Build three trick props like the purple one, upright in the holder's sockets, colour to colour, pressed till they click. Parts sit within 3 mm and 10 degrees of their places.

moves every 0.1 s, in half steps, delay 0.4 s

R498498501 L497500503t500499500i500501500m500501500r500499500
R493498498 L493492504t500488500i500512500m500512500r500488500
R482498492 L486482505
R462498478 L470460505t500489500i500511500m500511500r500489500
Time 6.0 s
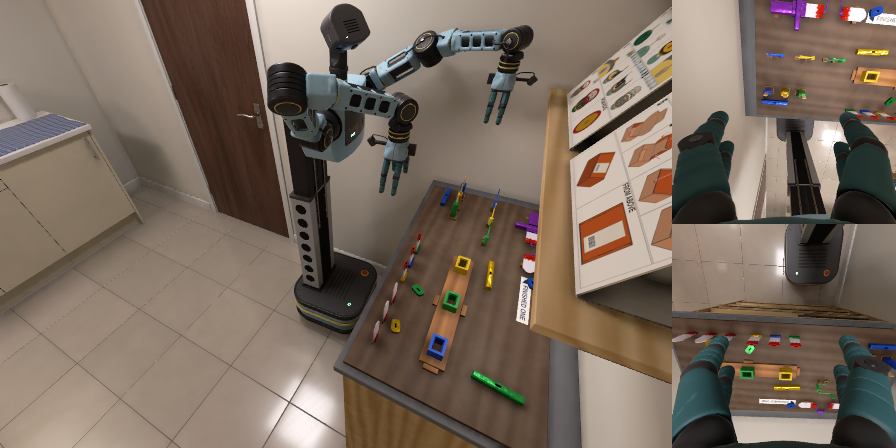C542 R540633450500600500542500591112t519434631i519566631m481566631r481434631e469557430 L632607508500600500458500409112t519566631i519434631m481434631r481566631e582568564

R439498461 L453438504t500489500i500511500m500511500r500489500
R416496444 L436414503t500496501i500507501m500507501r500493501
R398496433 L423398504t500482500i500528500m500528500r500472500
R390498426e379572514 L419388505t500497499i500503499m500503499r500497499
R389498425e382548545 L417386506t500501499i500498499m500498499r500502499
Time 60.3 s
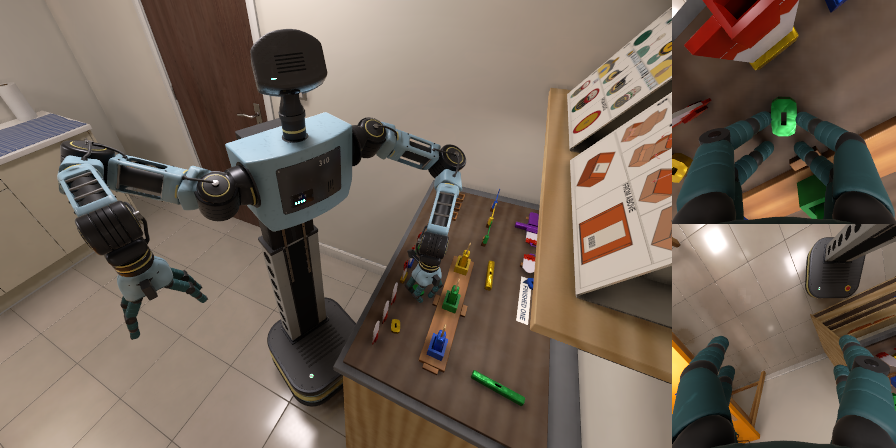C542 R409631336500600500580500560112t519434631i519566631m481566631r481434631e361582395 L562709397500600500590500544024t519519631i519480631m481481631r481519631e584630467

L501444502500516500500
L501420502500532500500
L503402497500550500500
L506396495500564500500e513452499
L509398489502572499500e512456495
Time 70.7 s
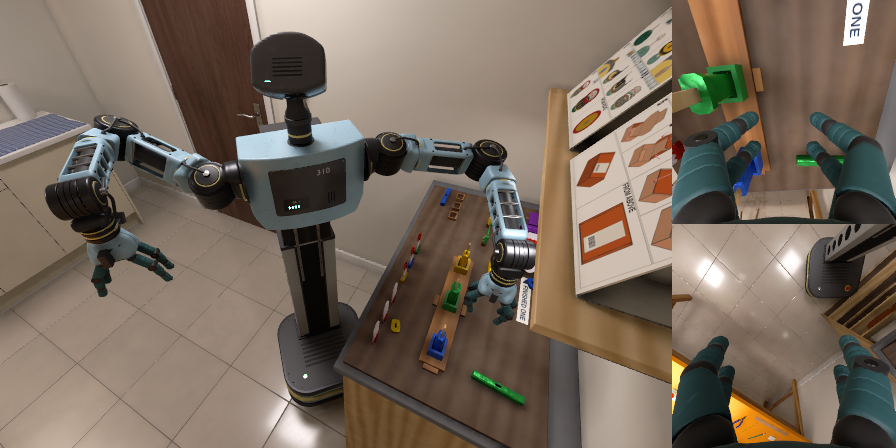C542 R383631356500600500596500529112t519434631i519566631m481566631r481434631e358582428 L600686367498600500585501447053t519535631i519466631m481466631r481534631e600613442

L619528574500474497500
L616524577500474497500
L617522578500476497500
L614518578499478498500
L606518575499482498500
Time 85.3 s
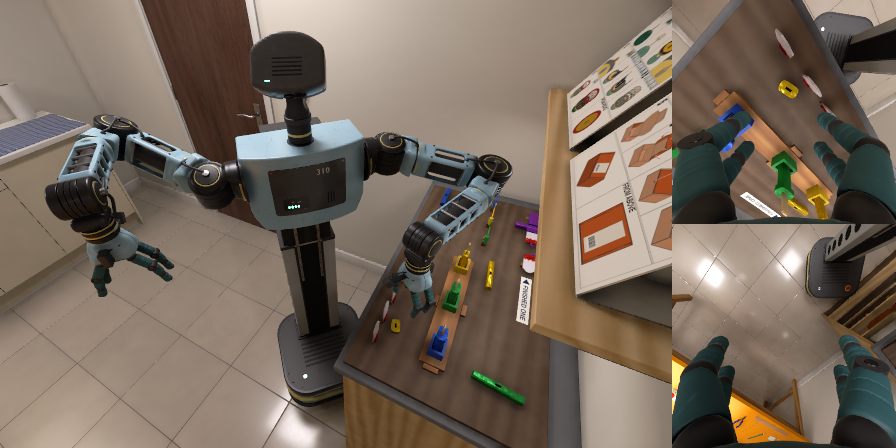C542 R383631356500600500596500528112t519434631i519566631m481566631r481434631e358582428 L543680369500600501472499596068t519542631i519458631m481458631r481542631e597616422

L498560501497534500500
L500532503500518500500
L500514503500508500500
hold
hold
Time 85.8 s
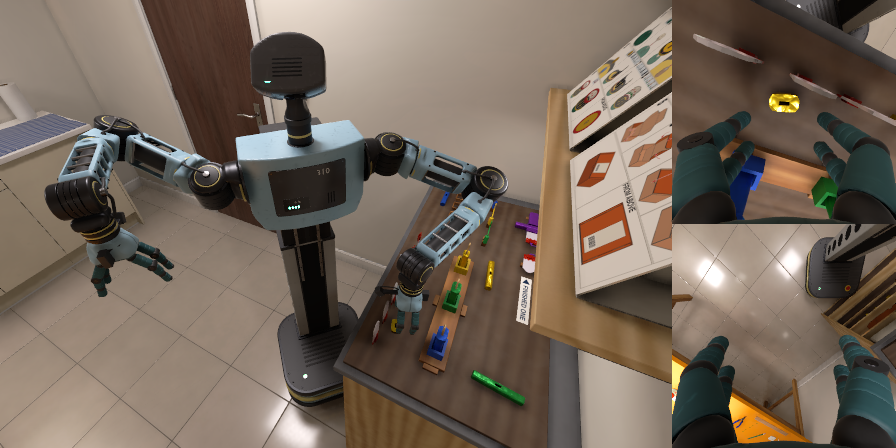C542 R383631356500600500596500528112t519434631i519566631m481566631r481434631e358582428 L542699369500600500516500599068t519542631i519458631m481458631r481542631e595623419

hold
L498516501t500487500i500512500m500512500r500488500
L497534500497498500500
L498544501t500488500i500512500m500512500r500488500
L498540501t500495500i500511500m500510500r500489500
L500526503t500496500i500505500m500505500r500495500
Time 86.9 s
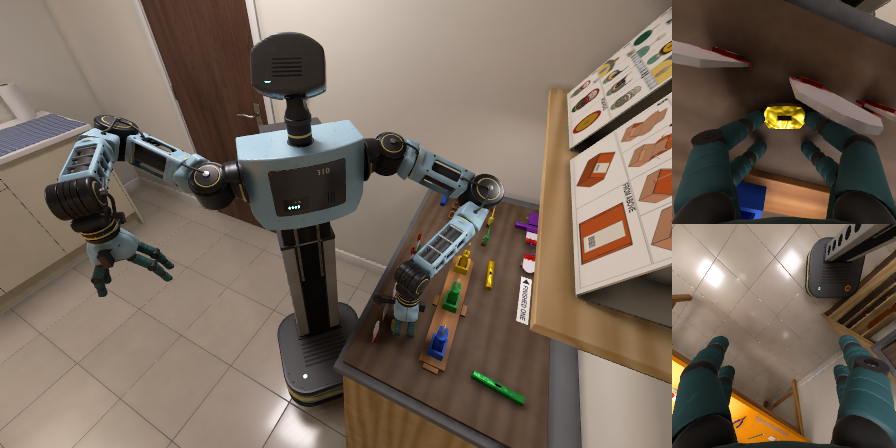C542 R383631356500600500596500529112t519434631i519566631m481566631r481434631e358582428 L542709368500600499519501598039t519528631i519472631m481473631r481527631e594627418

L501486502500498500500t500486497i500522494m500513496r500487496
L500468500500492500500i500521494m500506498r500494498
L500442503500476500500t500488498i500517496m500499501r500501501
L500420503500456500500t500492499i500514497m500493503r500506503
L504408502500438500500t500494499i500511498m500491504r500509504
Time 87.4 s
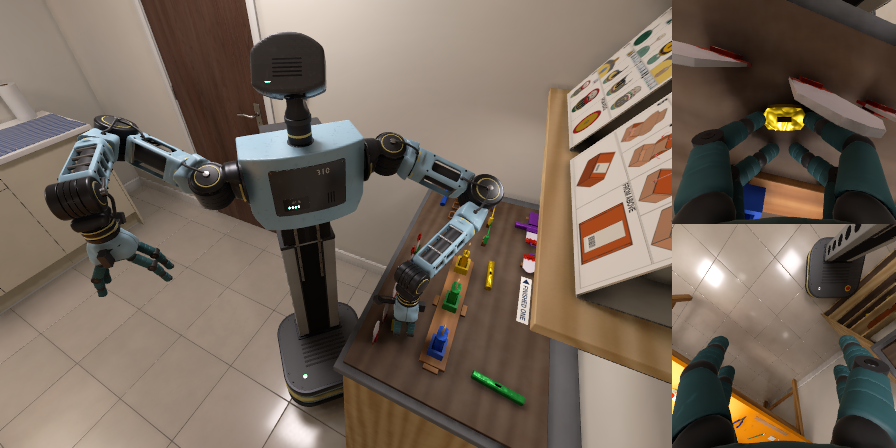C542 R383631356500600500596500528112t519434631i519566631m481566631r481434631e358582428 L542708368500600499519501598036t519527630i519474631m481491626r481510626e594626418

L504404502500426500500t500496499i500509498m500490503r500509503
L506408500500420500500t500496499i500507498m500492502r500508502
L506414500498418501500t500497499i500506498m500493501r500507501
L508420501498416501500i500505499
L508424501500416500500t500494499i500510498m500501500r500499500
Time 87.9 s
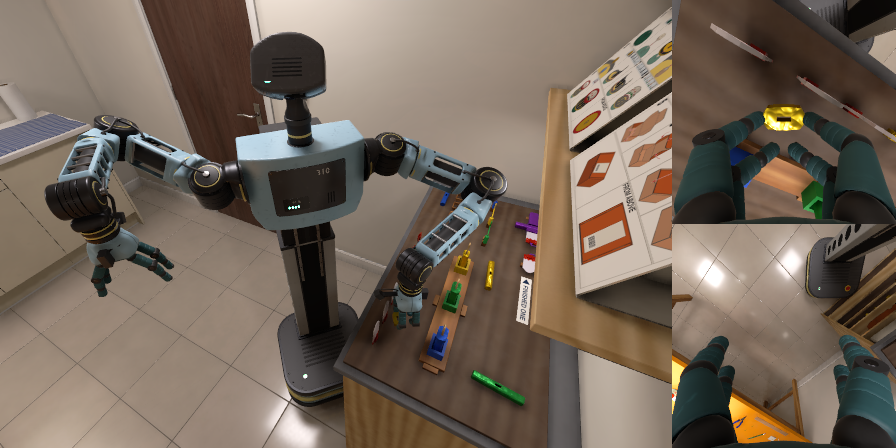C542 R383631356500600500596500528112t519434631i519566631m481566631r481434631e358582428 L542693368500600499488501599037t519527631i519473631m481485629r481515629e596622421

L511428501500416500500t500491498i500515496m500508498r500493498
L511432501500418500500t500486496i500522493m500514495r500486495e504472502
L513434499500418500500
L514436498500418500500t500488497i500519495m500506498r500494498
L517438498500418500500t500491498i500515496m500498501r500502501
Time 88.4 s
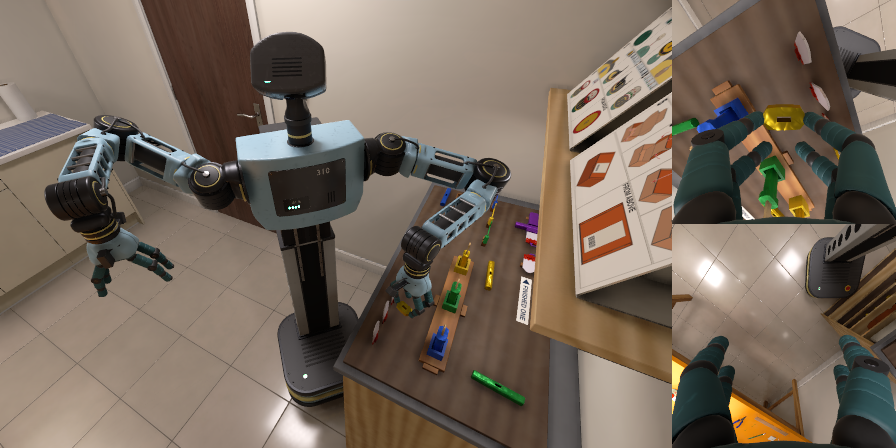C542 R383631356500600500596500529112t519434631i519566631m481566631r481434631e358582428 L543676368501600499433501575037t519527631i519473631m481481630r481519630e597617423

L520442498497418500500t500493499i500512497m500493503r500507503
L523444499497418500500t500495499i500510498m500491503r500509503
L526448499499418498500t500496500i500508499m500492503r500508503
L531452499500418500500i500507499m500493502r500507502
L536456498500418500500t500495499i500509498m500497501r500503501
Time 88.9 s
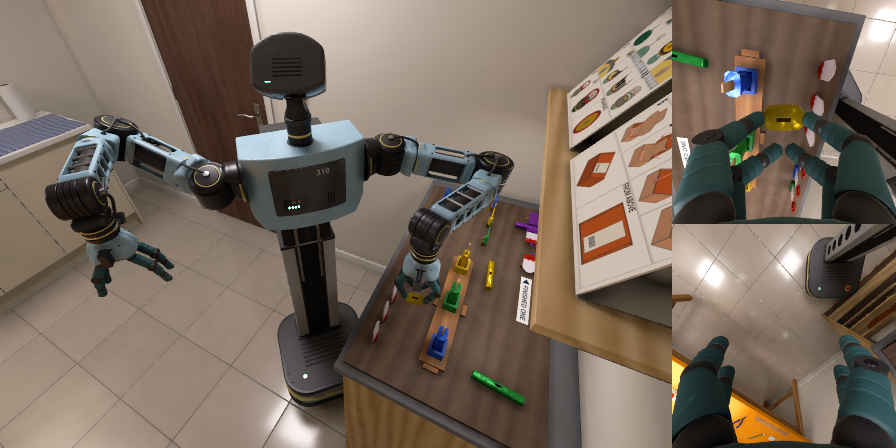C542 R383631356500600500596500529112t519434631i519566631m481566631r481434631e358582428 L547663367501600498403502524037t519526631i519473631m481489627r481511627e598612424

L541462498498418501500t500494499i500510498m500501500r500499500
L546470497498418501500m500501500r500499500
L551482500499418498500t500494499m500502500r500498500
L554492501499418498500m500501500r500499500
L554502503499418498500i500509498m500499500r500501500
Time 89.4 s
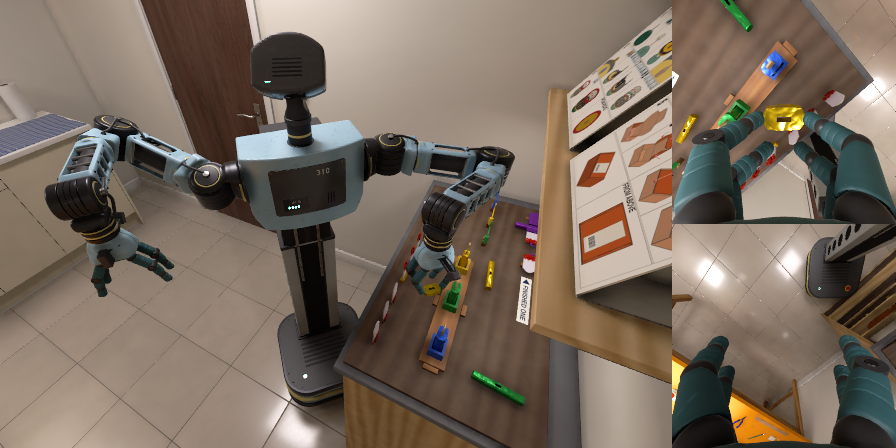C542 R383631356500600500596500528112t519434631i519566631m481566631r481434631e358582428 L553653366502600499406501466038t519527631i519473631m481481630r481519630e599609426

L552508505500418500500t500495499i500508498m500498500r500502500
L549516507500418500500t500496500i500507499m500497501r500503501
L549520510500418500500i500506499m500497501r500503501
L547524514499418498500t500495499i500508498m500499500r500501500
L543526518499418498500
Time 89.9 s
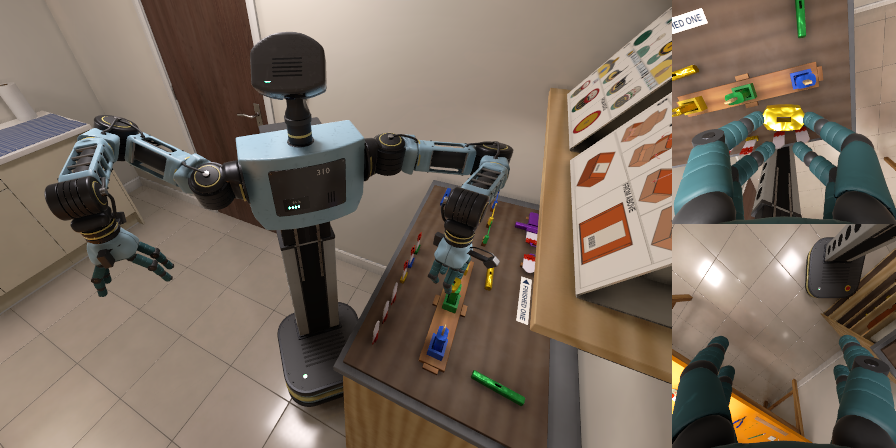C542 R383631356500600500596500528112t519434631i519566631m481566631r481434631e358582428 L564651366502600499442501419038t519527631i519473631m481482630r481518630e600608432

L541526522497418500500t500496499i500507499m500499500
L538528528497418500500i500506499r500501500
L536526532497418500500i500508499m500501500r500499500
L533524538500418500500t500495499i500510499
L530522543500418500500t500494499i500511498m500503500r500498500
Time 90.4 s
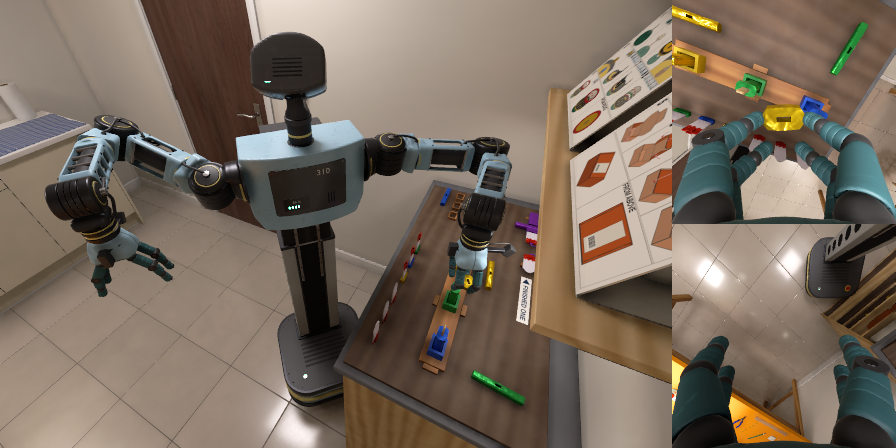C542 R383631356500600500596500528112t519434631i519566631m481566631r481434631e358582428 L574656369502600500498500400038t519527631i519473631m481480630r481520630e601609439

L527522546500418500500i500509498m500502500
L524520548500418500500t500495499i500508498m500499500r500501500
L521518551500418500500t500496499i500507498r500502500
L519516555500418500500t500497499i500506498m500497500r500503500
L518514556497418500500i500505499
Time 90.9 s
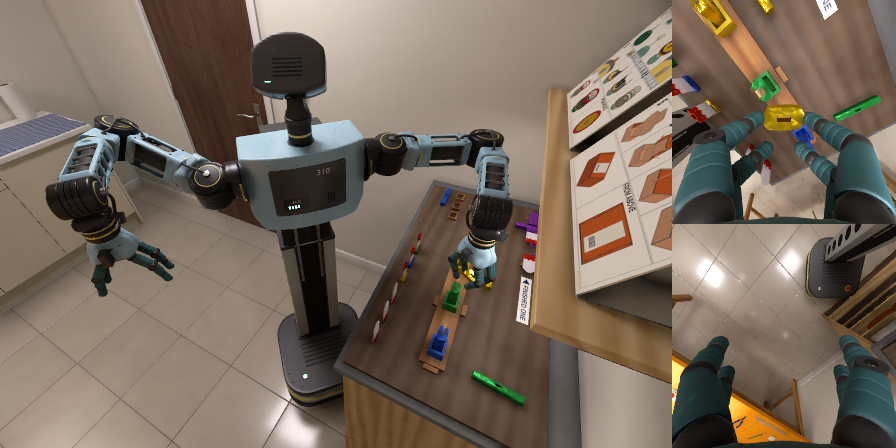C542 R383631356500600500596500529112t519434631i519566631m481566631r481434631e358582428 L581661376502600501555499416038t519527631i519473632m481481630r481519630e600607449

L515512559498418501500t500496499i500507499m500499500r500501500e483486563
L515512559498418501500t500493499i500512498m500505499r500495499
L516512561500418500500t500489497i500518495m500510497r500490497
L519512564500418500500t500488497i500520494m500512496r500488496
L521510564500418500500t500490497i500516495m500506498r500493498
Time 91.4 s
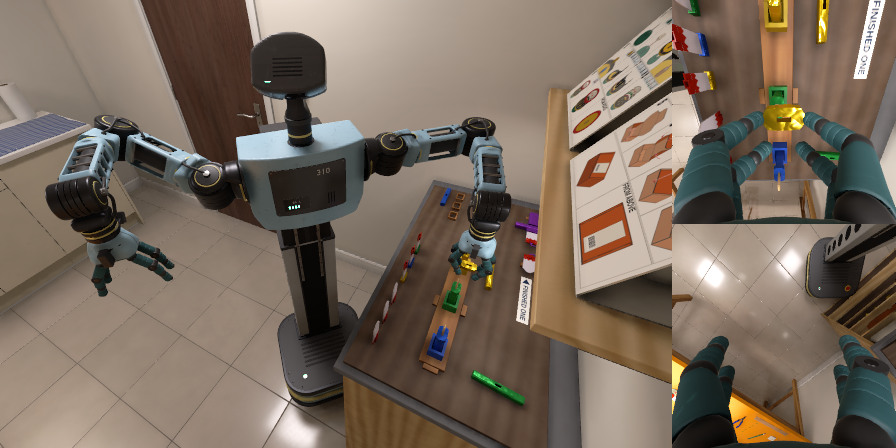C542 R383631356500600500596500529112t519434631i519566631m481566631r481434631e358582428 L585665387502600501592499462038t519527631i519472632m481479630r481521630e597603462

L524508567500418500500t500492499i500513497m500499501r500501501
L530508567500418500500t500494499i500510498m500494502r500506502e461484564
L534508569500418500500t500495499i500508498m500492502r500508502
L544510568498418501500t500496499i500507499m500493502r500507502
L550510565498422501500i500506499m500494502r500506502
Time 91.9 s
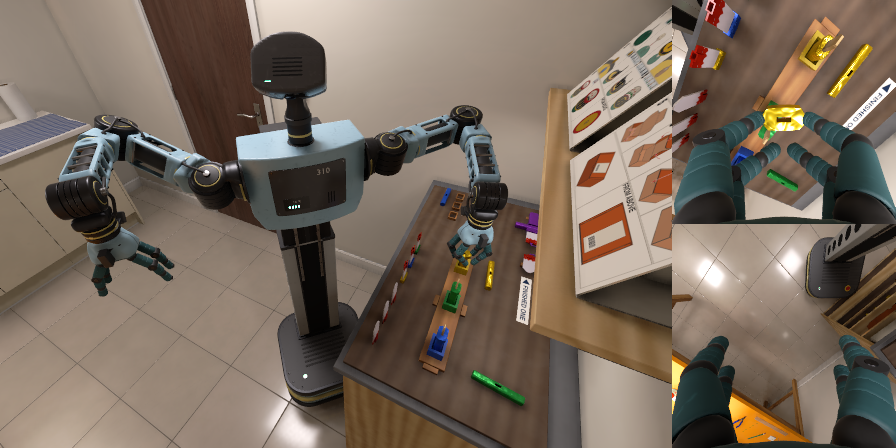C542 R383631357500600500596500529112t519434631i519566631m481566631r481434631e358582428 L589667400501600500598499520037t519526631i519473631m481488627r481511627e591600475

L538506546500446500500i500507499m500497501r500503501
L521502527t500494499i500511498m500501500r500499500
L507500508502490499500i500512497m500504499r500496499
Lt500493499
Li500511497m500502499r500498499
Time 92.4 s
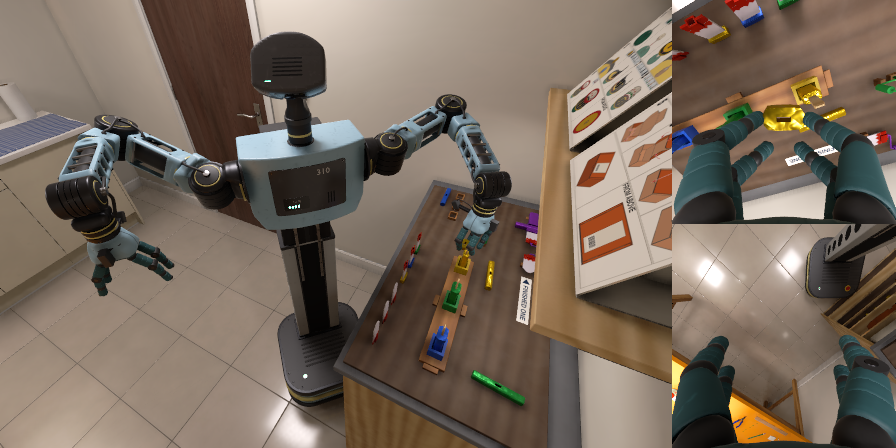C542 R383631357500600500596500529112t519434631i519566631m481566631r481434631e358582428 L598669413500600500572500569038t519527631i519472632m481480630r481520630e583596486

Lt500494499i500509498m500499500r500501500
L511502512500490500500t500496499i500507499m500497501r500503501
L532508530498470501500i500506499m500496501r500504501e485502516
L546514540498456501500t500497499m500496501r500504501
L543520537500458500500m500498500
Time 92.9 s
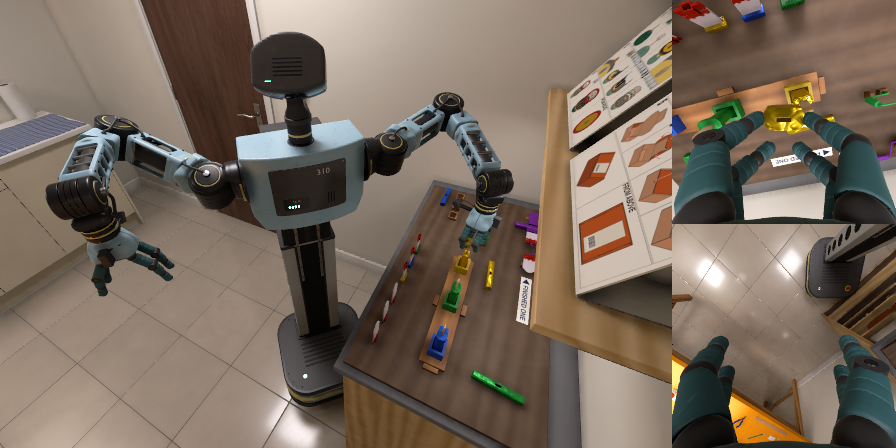C542 R383631357500600500596500528112t519434631i519566631m481566631r481434631e358582428 L599669414500600500569499573037t519527631i519473632m481483629r481517629e582596486

L528518523500472500500t500495499i500509498m500501500r500499500
L515512511t500492498i500513497m500506498r500494498
L505506503500494500500t500489498i500517496m500510497r500490497
hold
Lt500491498i500514496m500504499r500496499
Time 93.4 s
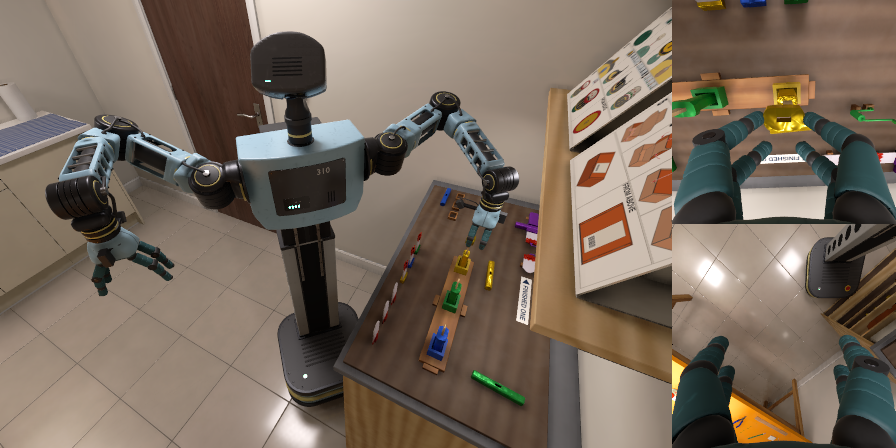C542 R383631357500600500596500529112t519434631i519566631m481566631r481434631e358582428 L606672420500600500550500586038t519527631i519473632m481479630r481521630e580596489

Lt500493499i500512497m500498501r500502501
Lt500495499i500509498m500494502r500506502
Lt500496499i500508498m500493502r500507502
L499498498t500496499i500507498m500494501r500506501
L497498497t500497499i500506499m500495501r500505501
Lr500503501
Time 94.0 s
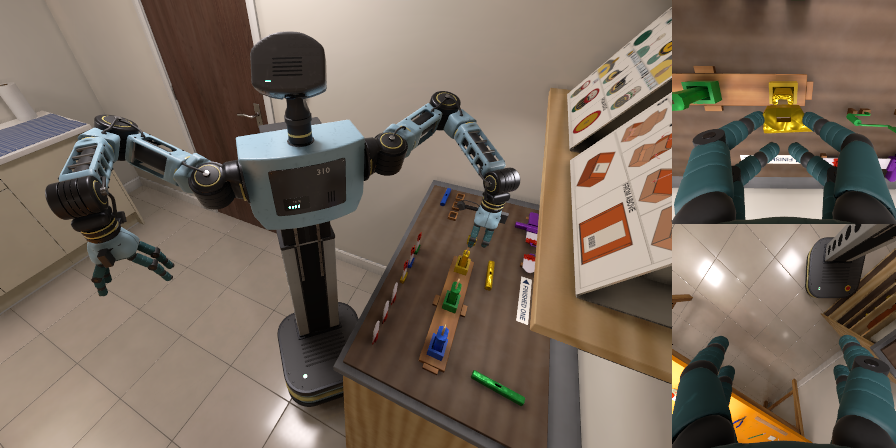C542 R383631357500600500596500528112t519434631i519566631m481566631r481434631e358582428 L606673421500600500548500588037t519526631i519473632m481486628r481514628e580596489

L499500498t500493499i500511498m500503500r500497500
Lt500490498i500516496m500508498r500491498
Lt500488497i500519494m500511496r500489496
Lt500490498i500516496m500506498r500494498
L500500500t500494498i500511497m500498500r500502500
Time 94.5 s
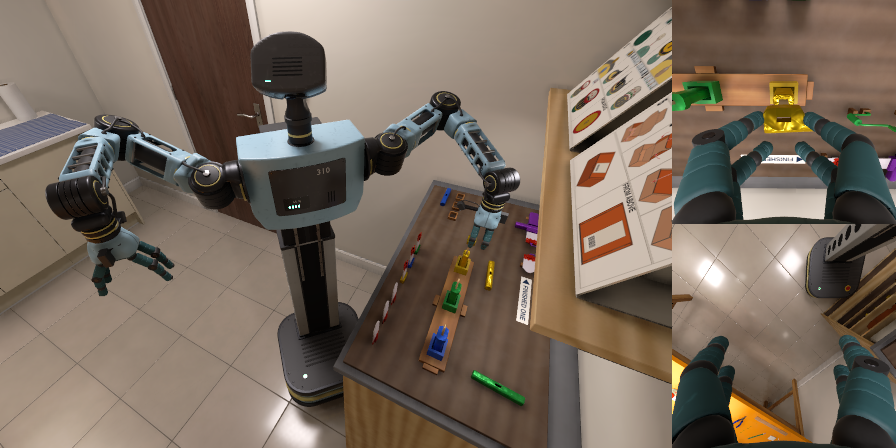C542 R383631357500600500596500528112t519434631i519566631m481566631r481434631e358582428 L606673420500600500548500588038t519527631i519472632m481479630r481521630e580596489

L498502501502500499500t500495499i500509498m500494502r500506502
L497504500503502497500t500496499i500507498m500492502r500508502
L496506501t500496500i500506499m500494502
L497508500503502497500i500507499m500497501
L498510501t500493498i500512497m500503499r500497499
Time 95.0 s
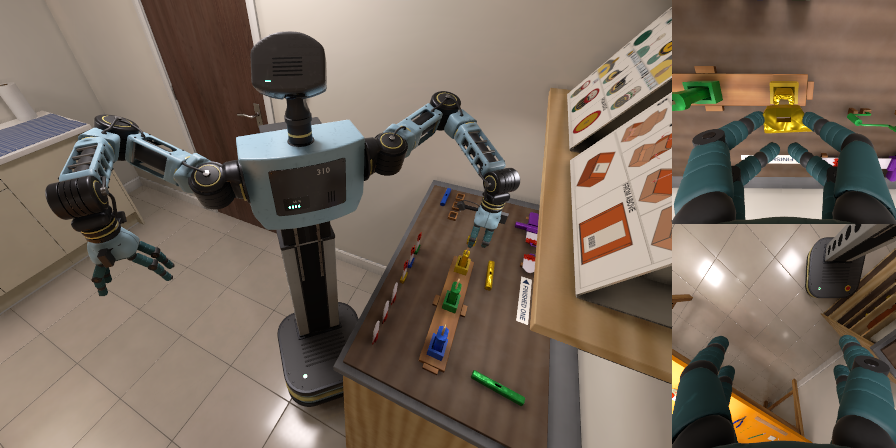C542 R383631357500600500596500529112t519434631i519566631m481566631r481434631e358582428 L606673420500600500548500588037t519526631i519473631m481486628r481514628e580596489

L500512500t500492498i500514497m500505499r500495499
L500512500i500513497m500504499r500496499
L500512500t500493499i500512498
L500512500t500494499i500510498m500499500r500501500
L500512500t500496499i500509498m500497501r500503501
